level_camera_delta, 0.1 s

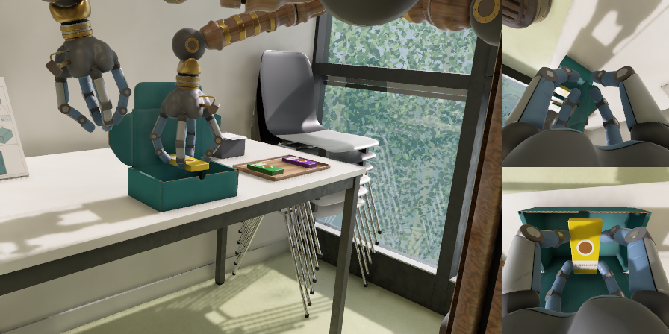R -150 283 1178, 0 100 0, -100 0 4, 78, tips 0 -49 178, 48 1 178, 1 48 178, -48 -1 178. L -315 173 1022, 19 96 18, -81 26 -52, 36, tips 0 28 179, 28 0 179, 0 -28 179, -27 0 179. Base. Camera 1128, 2 24 97, 100 -6 0

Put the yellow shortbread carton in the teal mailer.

R500518501500500500485t500507498i490492497m492492498r510506497 L500500500500500500501t500500500i500500500m500500500r500500500 B500500500
